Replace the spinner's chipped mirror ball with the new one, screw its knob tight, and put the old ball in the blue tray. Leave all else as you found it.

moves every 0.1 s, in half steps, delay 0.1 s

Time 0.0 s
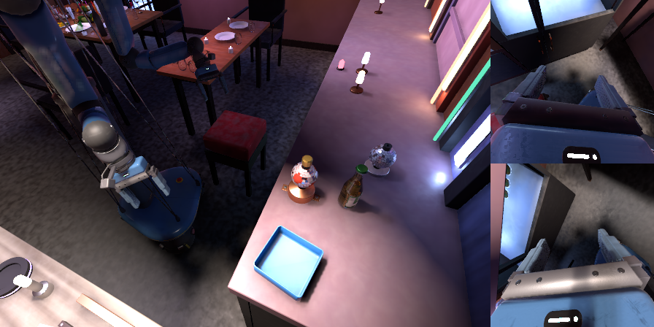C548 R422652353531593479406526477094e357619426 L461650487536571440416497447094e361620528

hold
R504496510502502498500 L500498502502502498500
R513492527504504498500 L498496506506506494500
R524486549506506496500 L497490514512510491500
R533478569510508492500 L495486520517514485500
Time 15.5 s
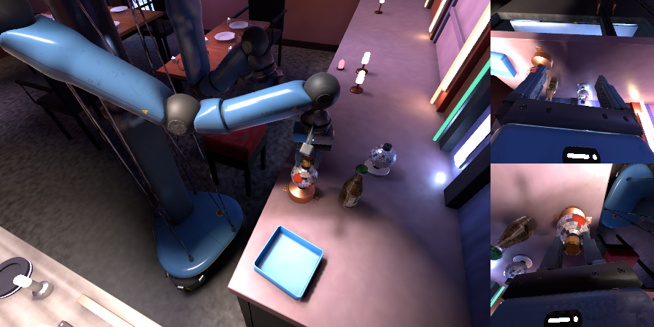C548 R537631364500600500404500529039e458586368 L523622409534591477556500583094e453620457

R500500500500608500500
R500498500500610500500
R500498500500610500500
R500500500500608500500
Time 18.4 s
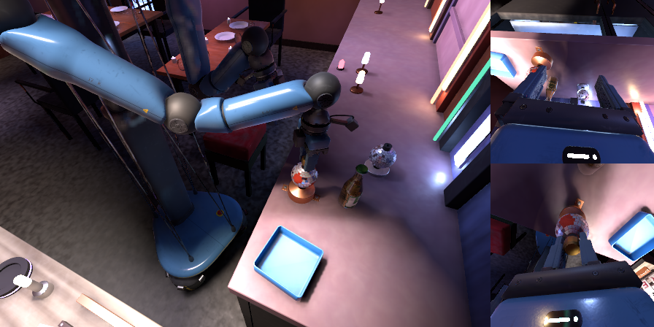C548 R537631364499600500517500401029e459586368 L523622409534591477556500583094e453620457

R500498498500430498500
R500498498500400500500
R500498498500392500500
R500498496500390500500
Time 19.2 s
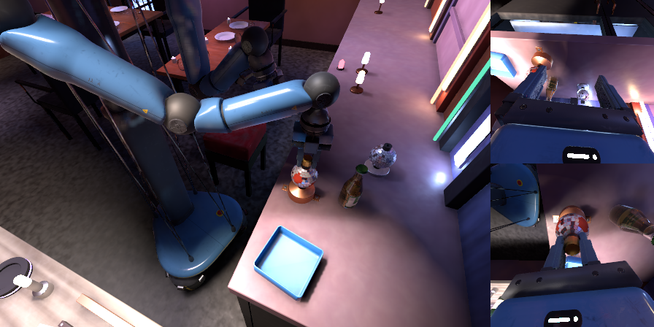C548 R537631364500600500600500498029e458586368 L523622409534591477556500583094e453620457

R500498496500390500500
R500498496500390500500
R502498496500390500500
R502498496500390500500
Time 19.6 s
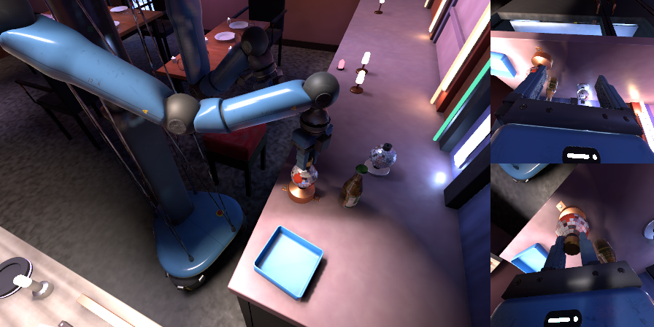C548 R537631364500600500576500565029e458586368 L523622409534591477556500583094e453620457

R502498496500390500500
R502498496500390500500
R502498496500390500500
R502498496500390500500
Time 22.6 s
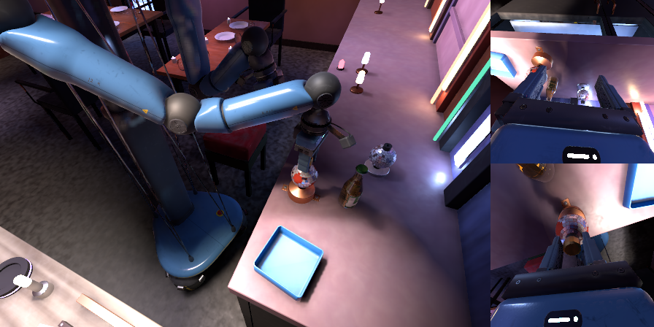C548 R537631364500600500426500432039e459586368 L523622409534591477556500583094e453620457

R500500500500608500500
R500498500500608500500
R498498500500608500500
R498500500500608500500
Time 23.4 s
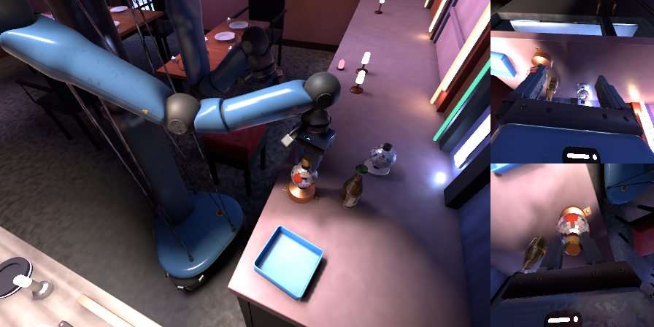C548 R537631364500600500432500573039e458586368 L523622409534591477556500583094e453620457

R500498500500608500500
R500498500500608500500
R500498500500608500500
R498500500500610500500
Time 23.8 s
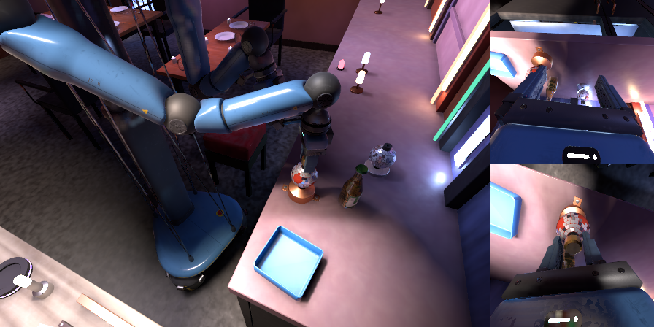C548 R537631364500600500519500598039e459586368 L523622409534591477556500583094e453620457

R498500500500610500500
R500500500500608500500
R500500500500608500500
R500500502500608500500
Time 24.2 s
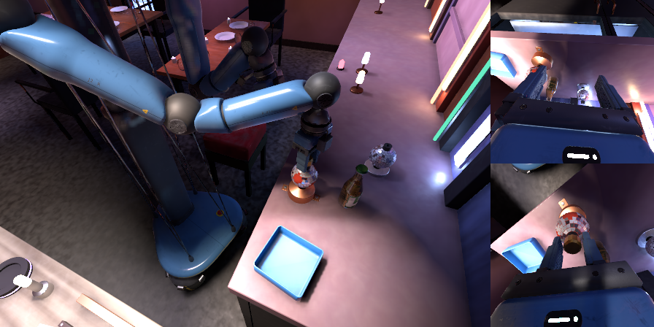C548 R537631363500600500585500552039e459586368 L523622409534591477556500583094e453620457

R500498502500608500500
R500498500500608498500
R500500500500610498500
R498500500500610500500
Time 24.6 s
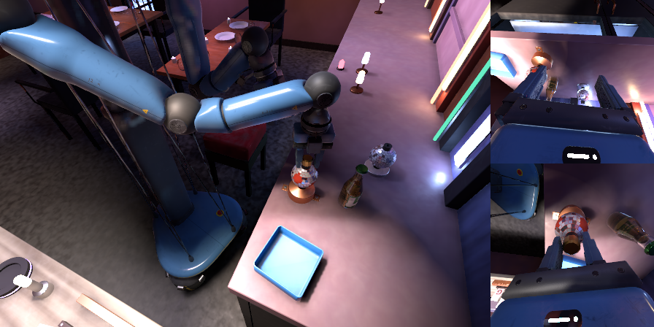C548 R537631364500600500598500482039e459586368 L523622409534591477556500583094e453620457

R498498500500608500500
R500500500500608500500
R500500500500608500500
R500498500500602500500
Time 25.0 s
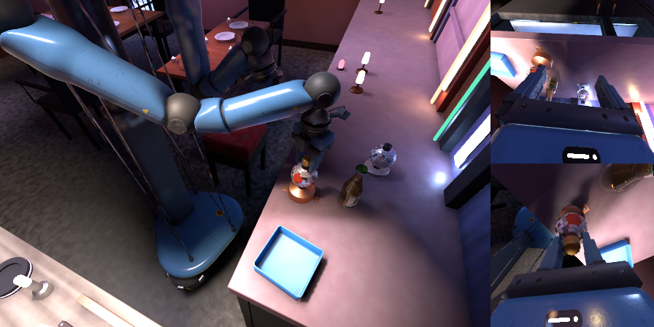C548 R537631364500600500552500415039e459586368 L523622409534591477556500583094e453620457

R500498500500564500500
hold
hold
R500500500500500498461
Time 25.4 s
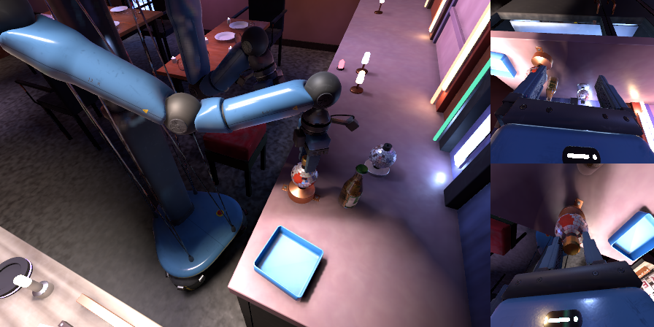C548 R537631364500600500516500401039e459586368 L523622409534591477556500583094e453620457

hold
hold
hold
hold
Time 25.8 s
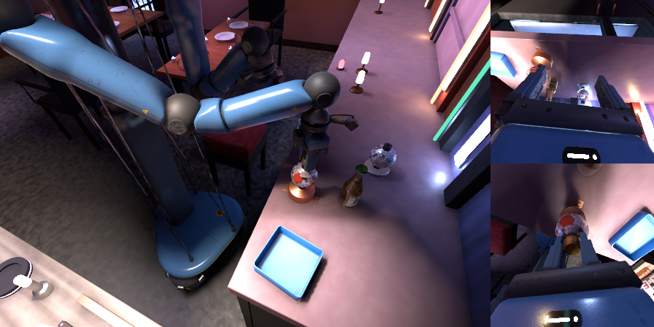C548 R537631364500600500516500401029e458586368 L523622409534591477556500583094e453620457

hold
R500500498500492500500
R500500498500454500500
R500500498500412500500
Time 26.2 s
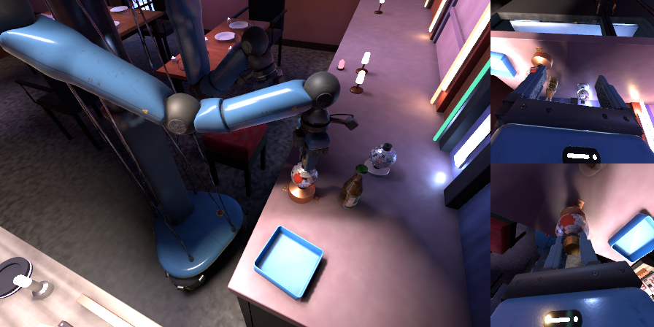C548 R537631364500600500531500405029e458586368 L523622409534591477556500583094e453620457

R500500498500394500500
R500500496498390500500
R500500496498390500500
R500500496500390500500
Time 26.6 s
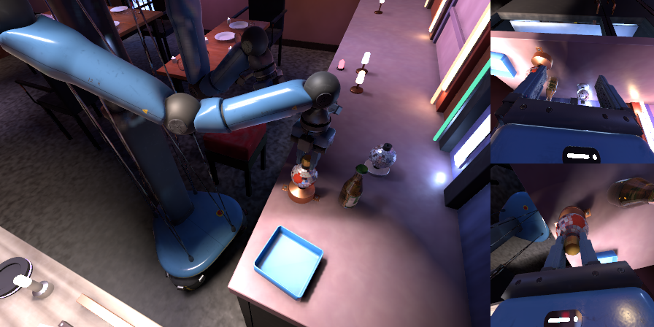C548 R537631364500600500591500458029e458586368 L523622409534591477556500583094e453620457

R500500496500390500500
R500500496498390500500
R500500496498390500500
R500500496500390500500
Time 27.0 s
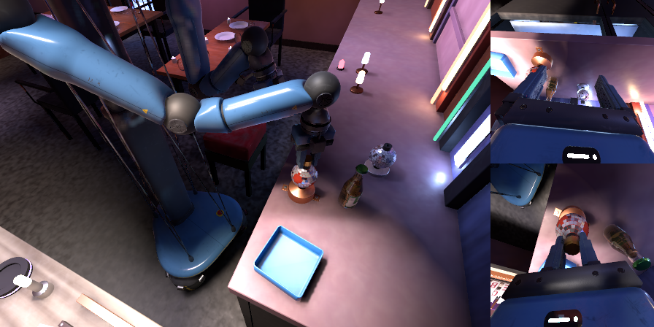C548 R537631364500600500596500529029e459586368 L523622409534591477556500583094e453620457

R502500496500390500500
R502500496500390500500
R502500496500390498500
R502500496500390498500
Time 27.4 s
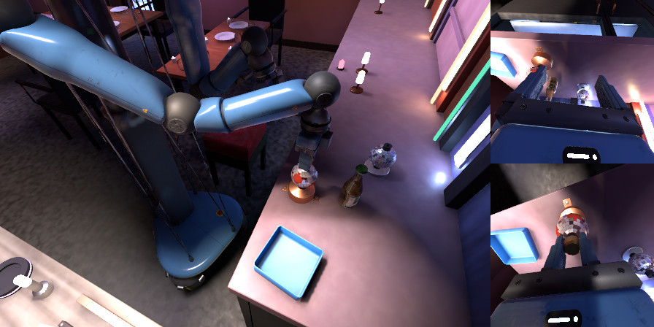C548 R537631364500600500542500591029e459586368 L523622409534591477556500583094e453620457

R502500496500390500500
R502500498500390500500
R502500498500390500500
R502500498500390500500
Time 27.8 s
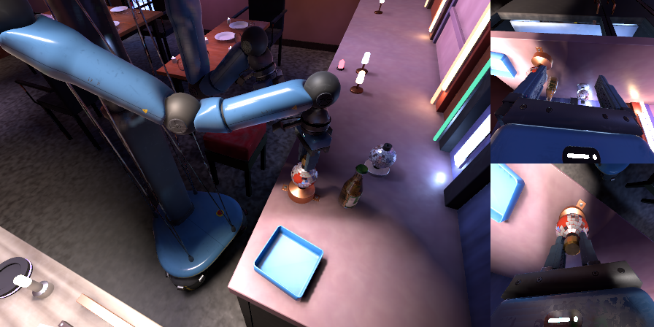C548 R537631364500600500461500592029e459586368 L523622409534591477556500583094e453620457

R502500498500390500500
R502500498500390500500
R502500498500390500500
R502500498500390500500
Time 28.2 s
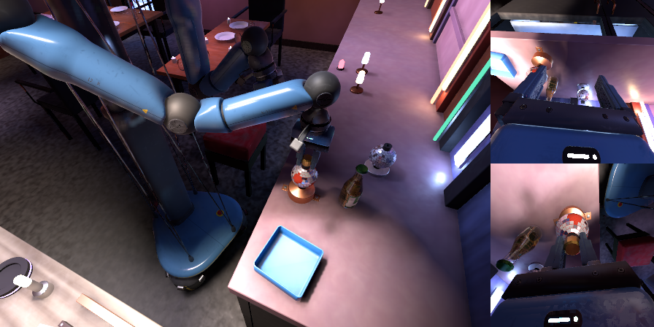C548 R537631364500600500403500523029e459586368 L523622409534591477556500583094e453620457

R500500498500390500500
R500500498500390500500
R500500498500392500500
R500500498500392500500
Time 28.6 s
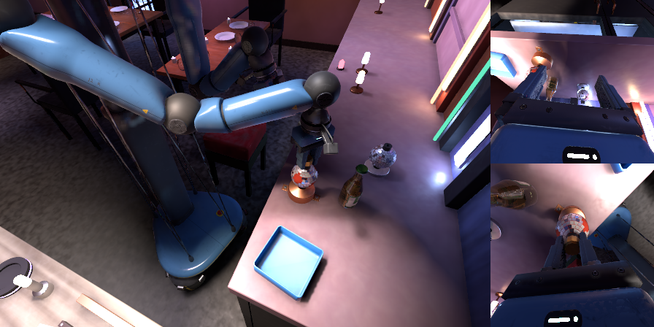C548 R537631364500600500418500443029e458586368 L523622409534591477556500583094e453620457

R500500498500392500500
R500500498500400500500
R500500498500438500500
R500500498500478500500
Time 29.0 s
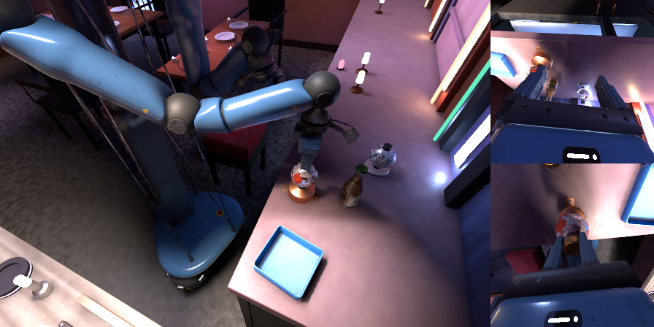C548 R537631364500600500469500405029e459586368 L523622409534591477556500583094e453620457

hold
hold
R500500498500500500510
hold
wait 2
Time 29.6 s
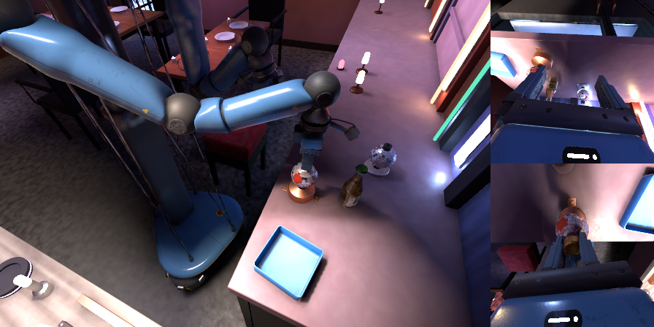C548 R537631364500600500474500403032e459586368 L523622409534591477556500583094e453620457

hold
hold
R498498502500508500500
R498498502500542500500
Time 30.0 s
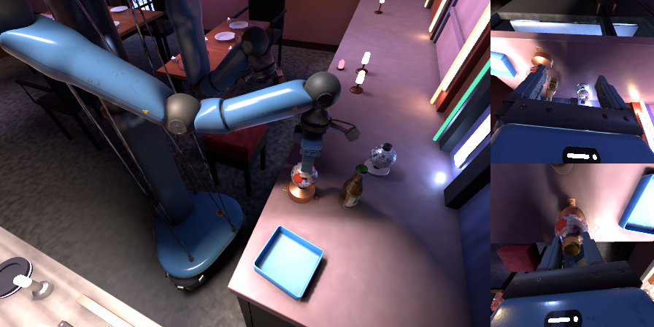C548 R537631363500600500473500404039e458586368 L523622409534591477556500583094e453620457

R500500500500576500500
R500500500500590500500
R500500500500594500500
R500500500500594500500
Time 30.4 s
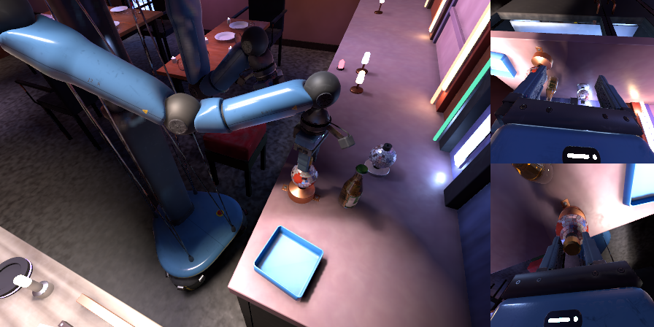C548 R537630364500600500432500427039e458586368 L523622409534591477556500583094e453620457

R500500500500594500500
R500498500500594500500
R500498500500594500500
R498500500500594500500
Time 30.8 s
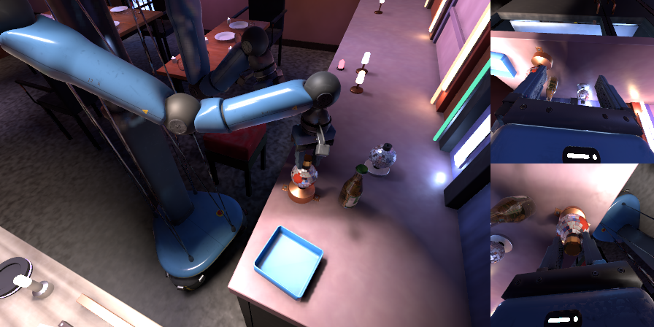C548 R537631364500600500400500490039e459586368 L523622409534591477556500583094e453620457

R498500500500588500500
R500500500500554500500
R500498500500518500500
hold
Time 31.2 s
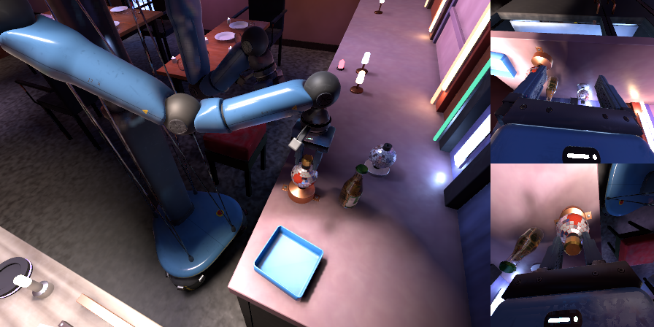C548 R537631364500600500413500549039e459586368 L523622409534591477556500583094e453620457

R500500500500500500461
hold
hold
hold
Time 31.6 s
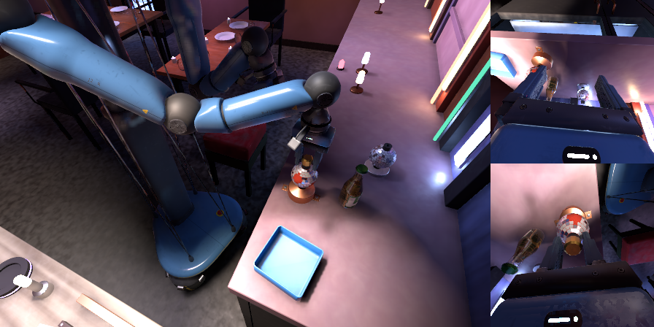C548 R537631364500600500413500549039e459586368 L523622409534591477556500583094e453620457

hold
hold
hold
hold
R502496498500484500500
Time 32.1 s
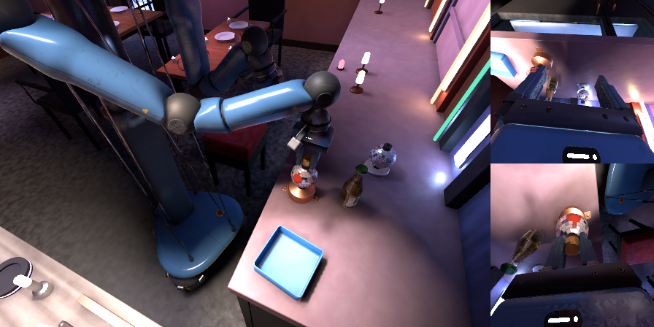C548 R537631364500600500413500549029e459586368 L523622409534591477556500583094e453620457

R502492498500462500500
R502492498500432500500
R502492498500406500500
R502492500500394500500
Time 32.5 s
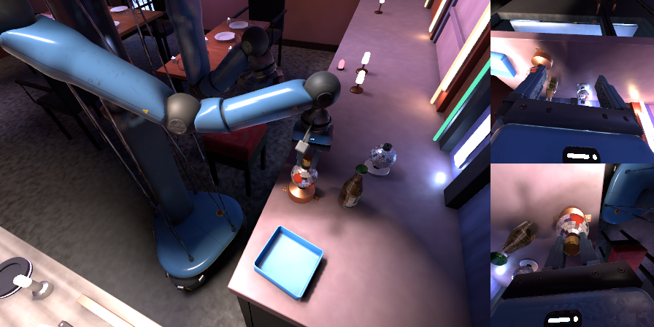C548 R537631364500600500402500522029e459586368 L523622409534591477556500583094e453620457

R500492500500390500500
R500492500500390500500
R500492498500392500500
R500492498500390500500
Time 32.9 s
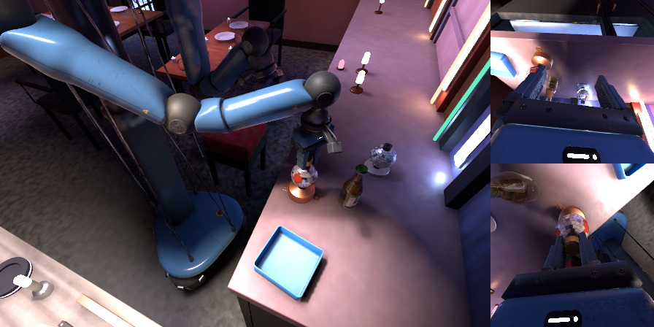C548 R537631364500600500418500443029e458586368 L523622409534591477556500583094e453620457

R500494500500398500500
R498500500500438500500
hold
hold
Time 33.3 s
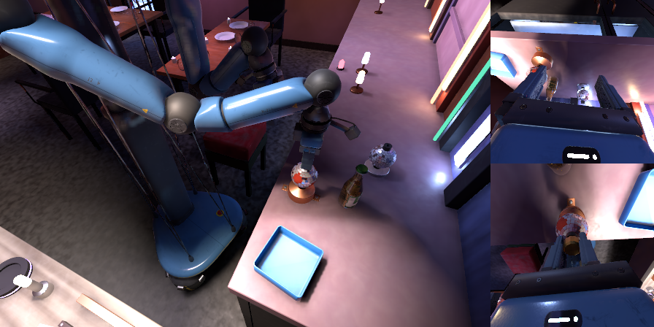C548 R537629364500600500472500404029e459586368 L523622409534591477556500583094e453620457

R500500500500500500500
hold
R498496500
R498482500
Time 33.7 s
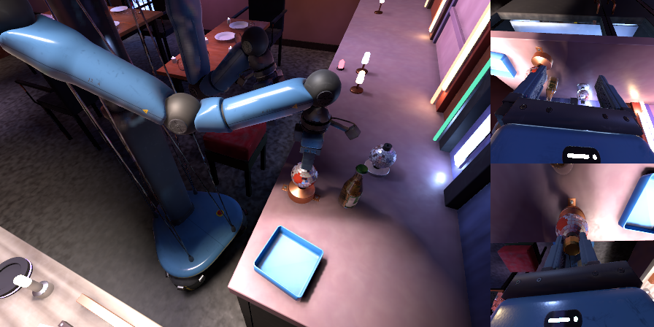C548 R537630364500600500474500404029e459586368 L523622409534591477556500583094e453620457

R498466498
R496456494500500496500
R488458490500502492500 L500500498
R471472473499506484500 L503502482500504500500
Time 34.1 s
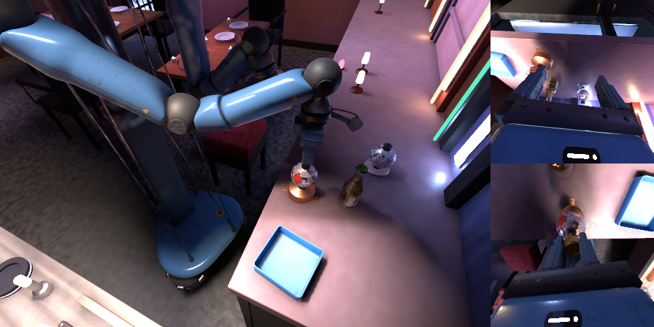C548 R536622363503600500473501404029e459586367 L523622409534591477556500583094e453620457

R454486456497510478500 L508504462500508500500
R436492443497512476500 L515508437500514500500
R427494433497516478500 L517514417502516500500
R425496429497518480500 L522516407502516500500
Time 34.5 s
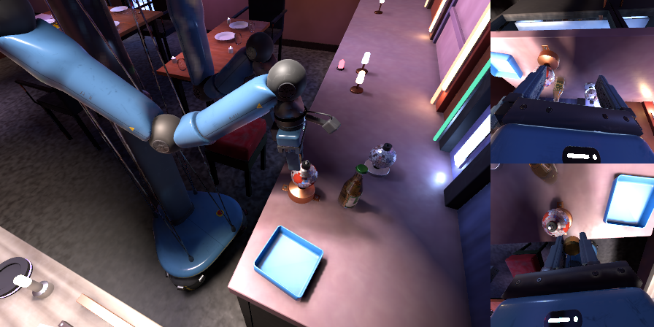C548 R525619353520598497466504406029e447598364 L526624399531591474563500578094e457620454

R423498429497518482500 L522516407500516502500
R421496429497518486500 L522514415500514502500
R421496431496520488500 L519510425500512500500
R421496431496522490500 L515508439500510500500
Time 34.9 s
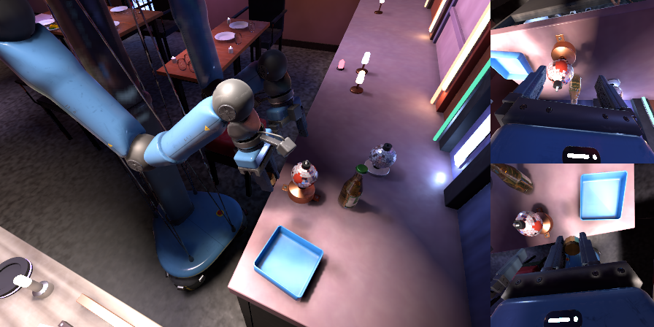C548 R508618337532594491454507412029e429609360 L531628379527592472571500570094e467618444

R419496429496524492500 L512508452500506500500
R419496429496524494500 L509504464498504500500
R421496431496524496500 L505502476
R427496437496524496500 L502502488500502500500
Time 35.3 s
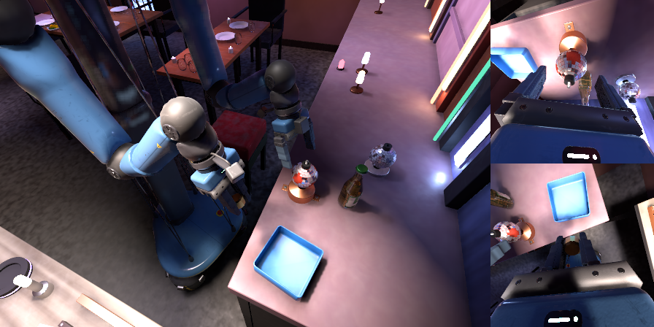C548 R487617319536592482437509423029e413615358 L533629368526592471574500567094e472616436

R438496445496520496500
R456498460496516496500
R471498475496510498500
R487498487498506498500
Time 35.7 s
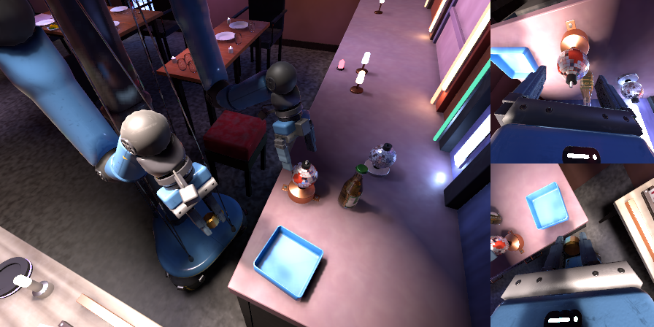C548 R477616310536590476429510430029e408617358 L533629368526592471575500567094e472616436

hold
hold
hold
L504516496
L508534490
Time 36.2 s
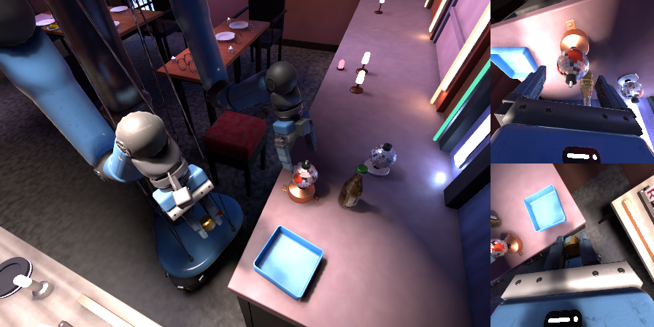C548 R476616309536590475428510431029e407617358 L534630368526592471575500567094e472616436

L513546487
L515552485
L515548487
L510538490
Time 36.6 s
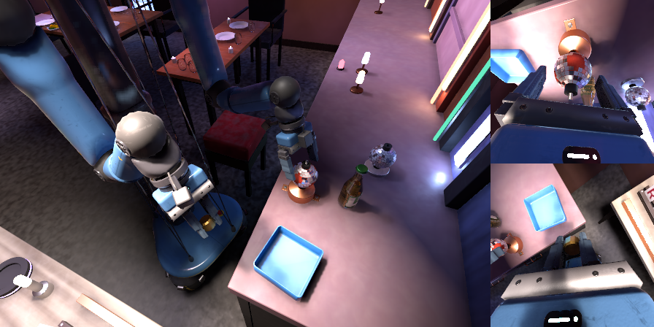C548 R476616309536590475428510431029e407617358 L537640364526592471575500567094e472616437

L506526492
L504518496500500498493
L502510498
hold
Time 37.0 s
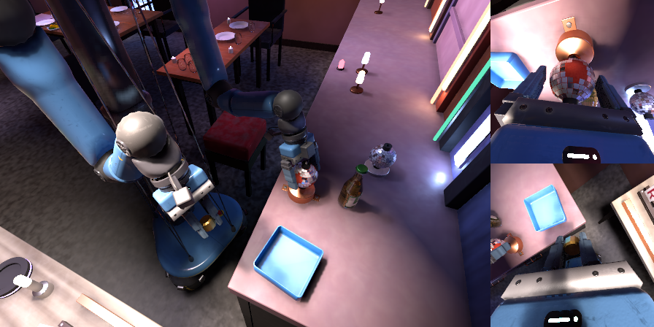C548 R476616309536590475428510431029e407617358 L538646363526592471575499567094e472616437

L500500500498500500493
L500500500498500500493
L500500500500500500493
L500498500500500500493
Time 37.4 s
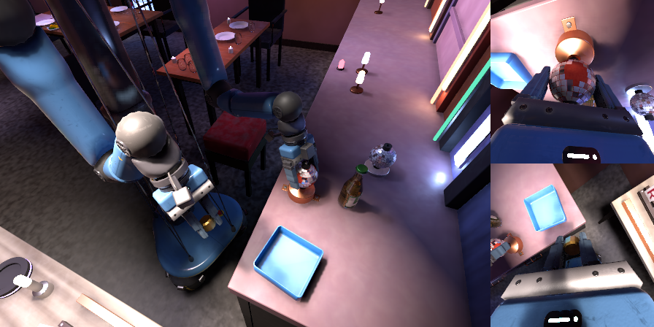C548 R476616309536590475428510431029e407617358 L538646363526592471575500567080e472616437

L500498500500500500493
hold
L500498500500500500493
hold
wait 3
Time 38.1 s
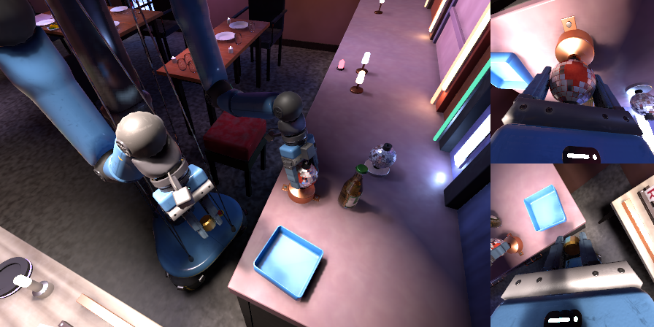C548 R476616309536590475428510431029e407617358 L538646363526592471575500567076e472616437

L498498502
hold
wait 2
L500482500
L500460500
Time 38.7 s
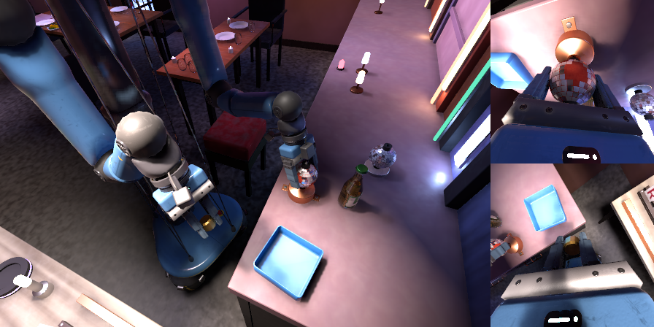C548 R476616309536590475428510431029e407617358 L538646363526592471575500567076e472616437

L500440500
L500424500
L500416500
L500418500
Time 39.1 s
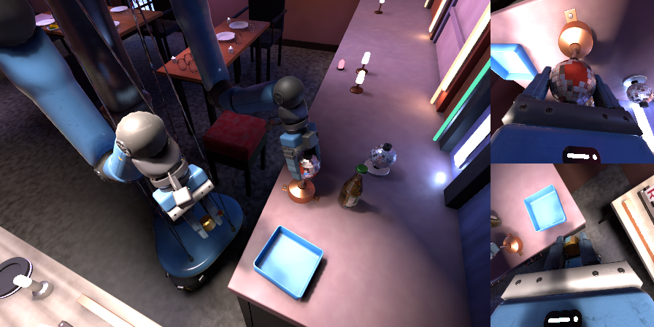C548 R476616309536590475428510431029e407617358 L538631363526592471575500567076e476614432

L498422500
L498426496
L495446484500502500500
L491468470500506500500
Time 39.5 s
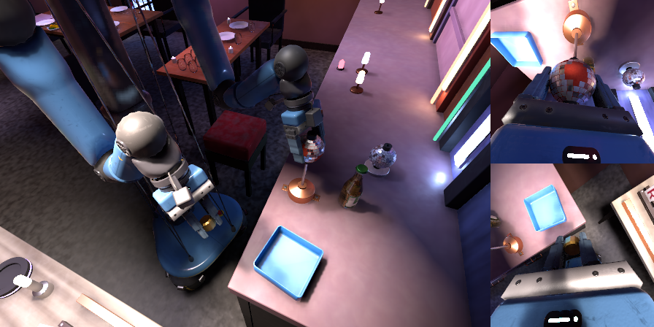C548 R476616309536590475428510431029e407617358 L538616363526592471575500567076e480611427

L484490447500510500500
L477504427500514500500
L474512413500516500500
L472516405500516500500
